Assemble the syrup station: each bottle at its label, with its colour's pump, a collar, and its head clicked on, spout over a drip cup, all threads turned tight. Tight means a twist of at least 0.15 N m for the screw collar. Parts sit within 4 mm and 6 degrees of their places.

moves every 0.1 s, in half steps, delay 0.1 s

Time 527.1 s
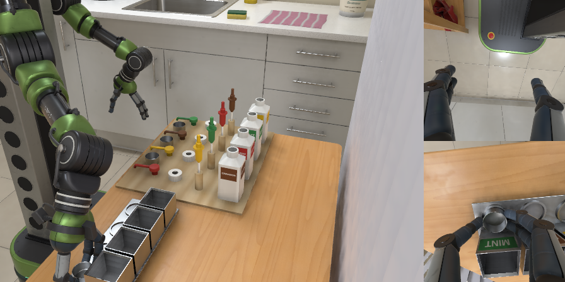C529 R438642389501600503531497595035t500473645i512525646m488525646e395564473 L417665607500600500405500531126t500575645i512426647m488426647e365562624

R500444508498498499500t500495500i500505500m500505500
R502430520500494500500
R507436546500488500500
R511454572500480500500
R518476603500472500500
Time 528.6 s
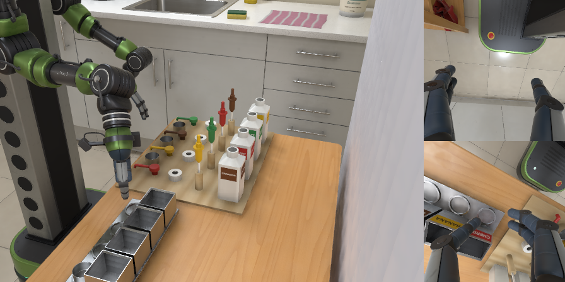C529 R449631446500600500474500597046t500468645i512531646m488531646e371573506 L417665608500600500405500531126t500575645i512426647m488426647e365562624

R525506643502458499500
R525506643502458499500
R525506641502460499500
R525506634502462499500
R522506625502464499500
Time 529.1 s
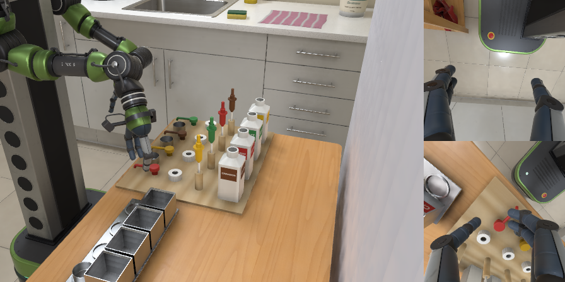C529 R454632474499600500447500585046t500468645i512531646m488531646e361572508 L417665608500600500405500531126t500575645i512426647m488426647e365562624

R519506601502470499500
R514504575502478499500
R509502543
hold
hold
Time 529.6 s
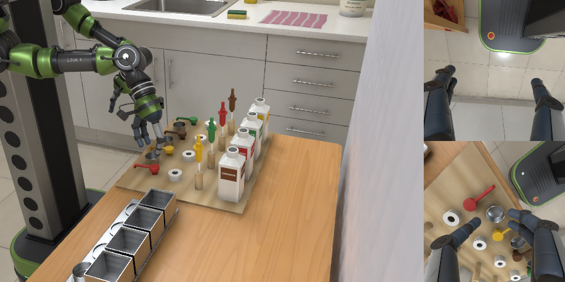C529 R457633491499600500434500575046t500468645i512531646m488531646e360572506 L417665608500600500405500531126t500575645i512426647m488426647e365562624

hold
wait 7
R500502500
hold
hold
hold
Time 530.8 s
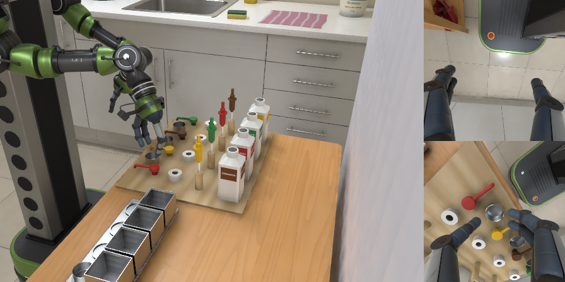C529 R457633492500600500433499575046t500468645i512531646m488531646e360572506 L417665608500600500405500531126t500575645i512426647m488426647e365562624

R499508498
R499516498499498498500
R499530498
R500540500
R500540500
R500534500
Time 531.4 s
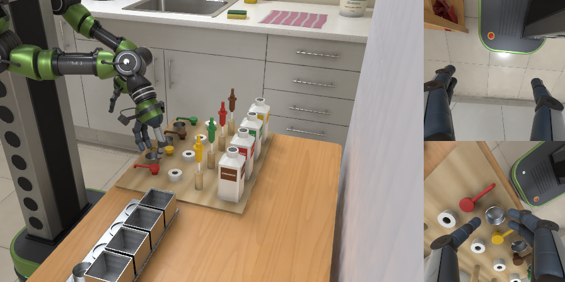C529 R457637492500600500433500574046t500468645i512531646m488531646e360572506 L417665608500600500405500531126t500575645i512426647m488426647e365562624

R498522501
hold
R498504501
hold
hold
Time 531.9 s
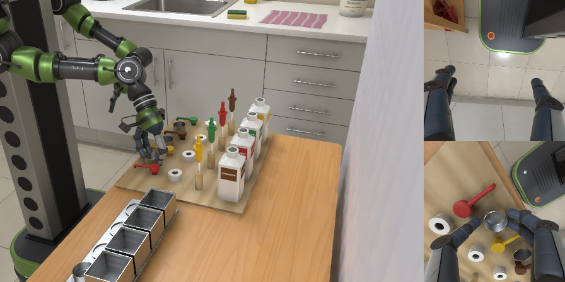C529 R457642492500600500433500574046t500468645i512531646m488531646e360572506 L417665608500600500405500531126t500575645i512426647m488426647e365562624

R500500500t500504500i500497500m500497500
R500502500i500496500m500496500
Rt500505500i500496500
Rt500504500i500496500m500496500
Rt500504500i500496500m500496500
R500496500t500503500i500496500m500496500
R499484498i500499500m500499500
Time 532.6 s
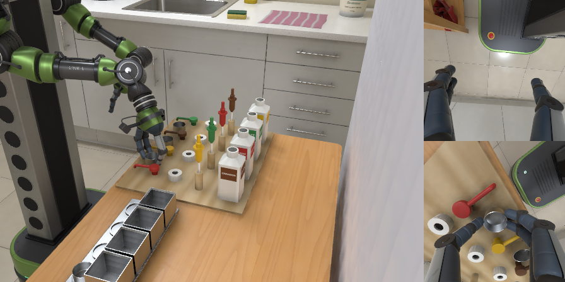C529 R458642492500600500433500574035t500474645i512526646m488526646e361572506 L417665608500600500405500531126t500575645i512426647m488426647e365562624

R498470492500502500500t500507498i500496499m500496499
R494456473500510500500t500512496i500493498m500493498
R490450447500520500500t500512496i500491498m500491498
R485456415500530500500t500512496i500490497m500490497
R480468389500538500500t500511497i500489497
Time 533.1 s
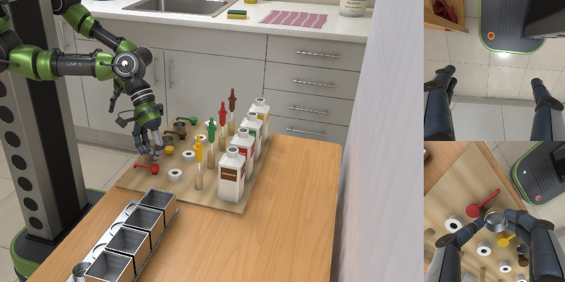C529 R457636488501600500436500577032t500476644i512525646m488525646e360572506 L417665608500600500405500531126t500575645i512426647m488426647e365562624

R479478371500544500500
R476486363498548501500
R475488359499550502500
R475488359498550501500
R475488357500550500500
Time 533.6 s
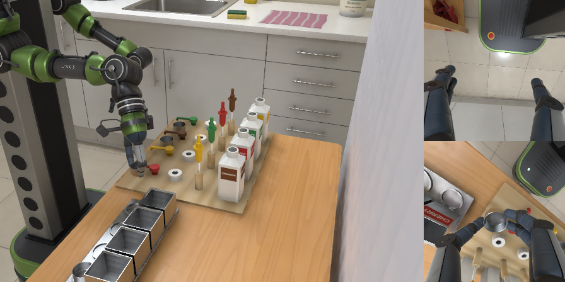C529 R453632463501600501461500592031t500476645i512525646m488525646e365572508 L417665608500600500405500531126t500575645i512426647m488426647e365562624

R475488357498550501500
R477488357499550502500
R477488359499550502500
R477488357501550502500
R475488359500550500500
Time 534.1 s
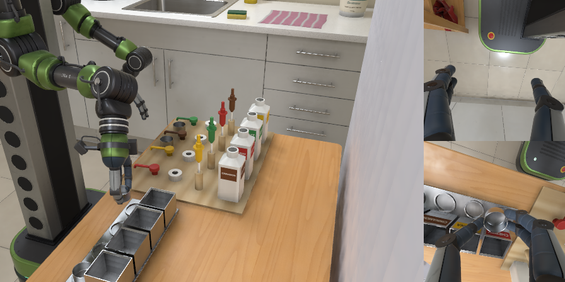C529 R448629432500600501499499600031t500476645i512525646m488525646e377572502 L417665608500600500405500531126t500575645i512426647m488426647e365562624

R476488369498546501500
R479490385498540501500
R485504413498530501500
R489520441498520501500
R492534467498512501500
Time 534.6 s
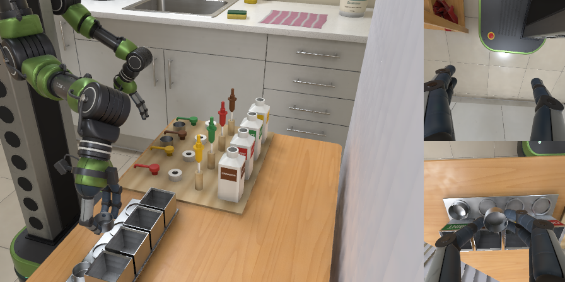C529 R444629408501600502527498596031t500476645i512525646m488525646e389570488 L417665607500600500405500531126t500575645i512426647m488426647e365562624

R495538483
R498528494
R498514499500502500500
hold
hold
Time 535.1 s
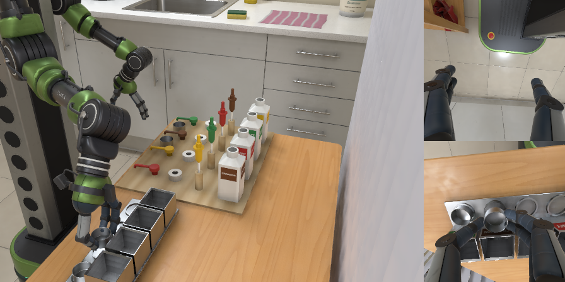C529 R443634405501600501531499595031t500476645i512525646m488525646e391568485 L417665607500600500405500531126t500575645i512426647m488426647e365562624

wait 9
R499506502
R499516502
R499526502
R498530501
R498530501
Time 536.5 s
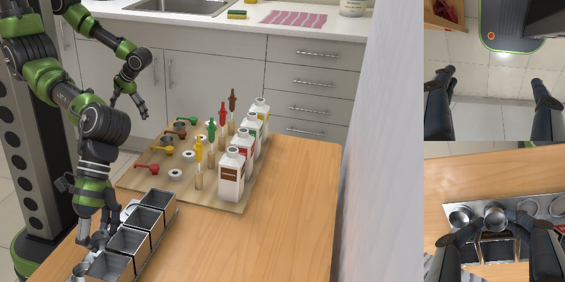C529 R443637405501600501531499595031t500476645i512525646m488525646e391568485 L417665607500600500405500531126t500575645i512426647m488426647e365562624

R498524501
R499516502
hold
R499502502
hold
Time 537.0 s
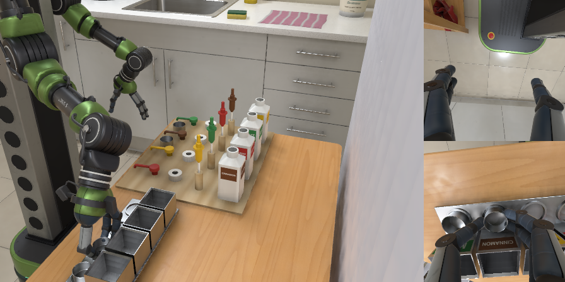C529 R443641405501600501531498595031t500476645i512525646m488525646e392568484 L417665607500600500405500531126t500575645i512426647m488426647e365562624

hold
Rt500505499i500495499m500495499
R500498500t500501500i500500501m500500501
Rt500499500i500502500m500502500
R498496501t500498500i500503500m500503500
R499484502t500496500i500504500m500504500
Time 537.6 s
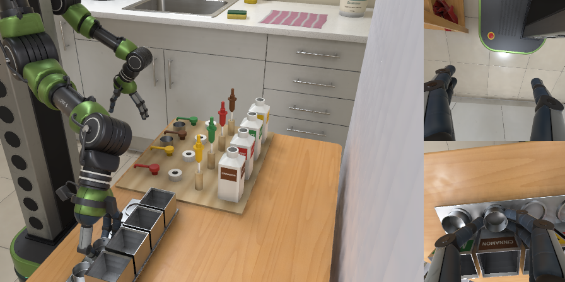C529 R443641405501600501531498595035t500474645i512526647m488526646e392568484 L417665607500600500405500531126t500575645i512426647m488426647e365562624

R499468502t500494500i500505500m500505500
R500446508500498500500m500503500
R501432518500494500500m500502500
R506438542500488500500t500498500i500501500m500501500
R512456567500482500500
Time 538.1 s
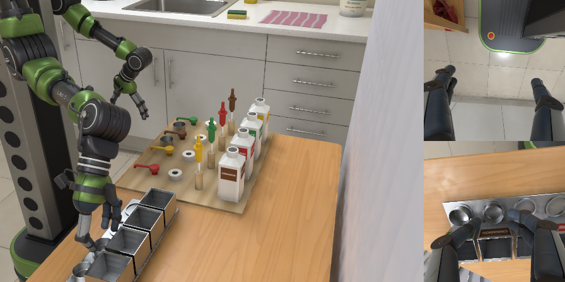C529 R443633407501600501529499596045t500468645i512531646m488531646e390569486 L417665607500600500405500531126t500575645i512426647m488426647e365562624

R518476597500474500500
R522490618500470500500
R524498631500466500500
R524504637500464500500
R524504639500462500500
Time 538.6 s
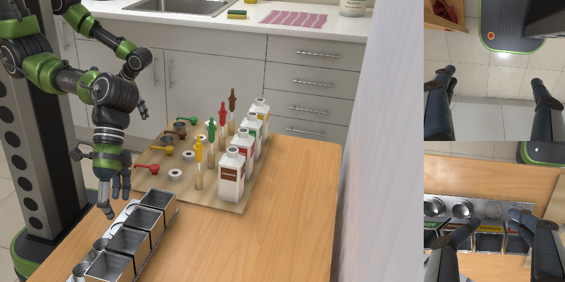C529 R448629427500600501511499599046t500468645i512531646m488531646e383571497 L417665607500600500405500531126t500575645i512426647m488426647e365562624

R526506638500462500500
R526504636500462500500
R526506636502462499500
R526506636501462498500
R526506638501462498500
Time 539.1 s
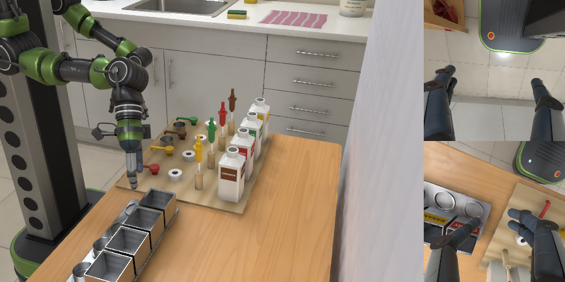C529 R453630455499600500484500599046t500468645i512531646m488531646e372573506 L417665608500600500405500531126t500575645i512426647m488426647e365562624

R526506638502462499500
R526504638502464499500
R526506638502464499500
R526506638502464499500
R526506638502462499500
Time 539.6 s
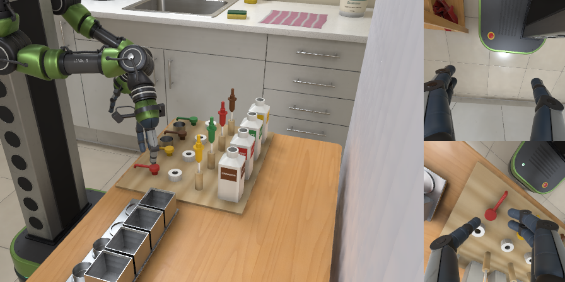C529 R459631483500600499459501591046t500468645i512531646m488531646e366572506 L417665608500600500405500531126t500575645i512426647m488426647e365562624

R526506636502462499500
R526504630502464499500
R523504620502468499500
R518504597502474499500
R515504571500480500500
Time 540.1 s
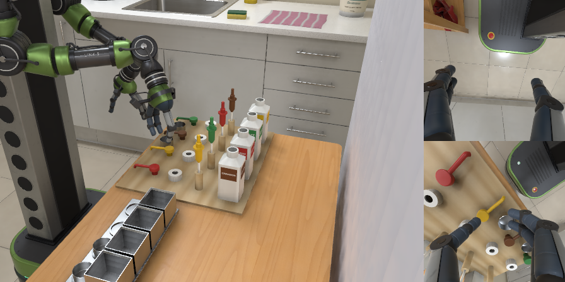C529 R463632506500600499440501580046t500468645i512531646m488531646e368572505 L417665608500600500405500531126t500575645i512426647m488426647e365562624

R510502541
R504500520
hold
R498498501502500499500
hold
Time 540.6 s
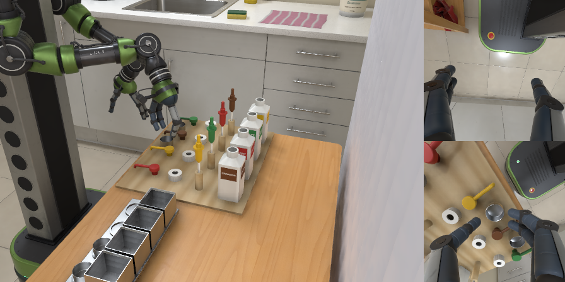C529 R465633516500600499433501574046t500468645i512531646m488531646e371573505 L417665608500600500405500531126t500575645i512426647m488426647e365562624

hold
R500500500
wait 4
R499500498
hold
hold
R500508500
R500518500
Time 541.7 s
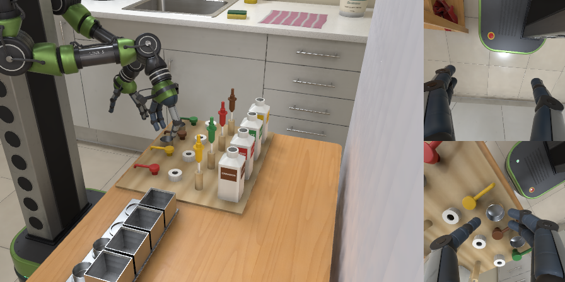C529 R465633515500600500433500574046t500468645i512531646m488531646e370573505 L417665608500600500405500531126t500575645i512426647m488426647e365562624

R500532500
R500542500
R498542499
R498534501
R498522501
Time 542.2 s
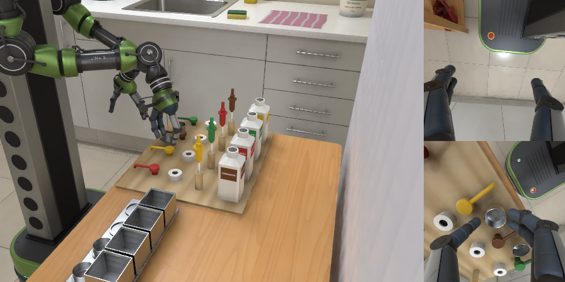C529 R465640515500600500433500574046t500468645i512531646m488531646e371573505 L417665608500600500405500531126t500575645i512426647m488426647e365562624

hold
hold
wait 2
R499500498t500504500i500495500m500495500
R499502498
Rt500504500
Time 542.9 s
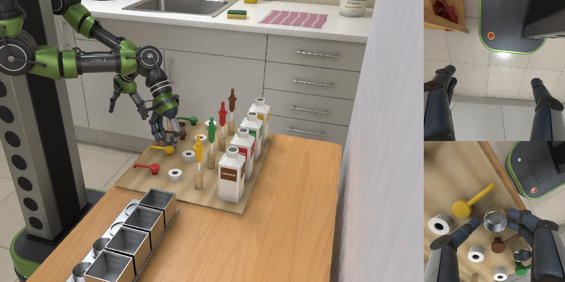C529 R465642515500600500433500574045t500468645i512531646m488530646e371573505 L417665608500600500405500531126t500575645i512426647m488426647e365562624

Rt500504500i500495500m500495500
Rt500504500i500496500
R498496501t500504500i500496500
R498486499t500502500i500499500
R498472494501502502500t500507498i500495498m500495498
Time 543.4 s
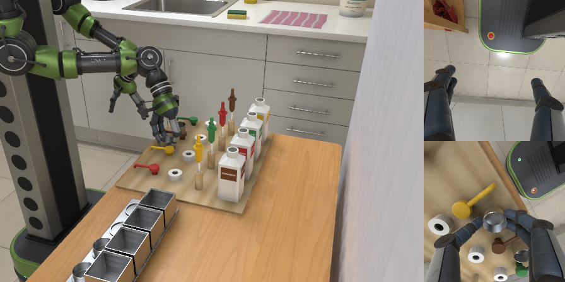C529 R465642515500600500433500574034t500473645i512525647m488525647e371573505 L417665608500600500405500531126t500575645i512426647m488426647e365562624

R495456474501508502500t500511496i500491497m500491497
R492448450500516500500t500512496
R484456419500526500500t500512497i500490498m500490498
R479468394500534500500
R476480376500540500500
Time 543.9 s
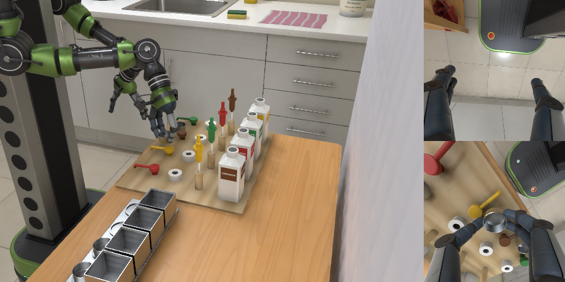C529 R464635509500600500439500579031t500475644i512524646m488524646e369572505 L417665608500600500405500531126t500575645i512426647m488426647e365562624

R476486368500542500500
R474488364500544500500
R474490364500544500500
R474490364500544500500
R474490362498544501500
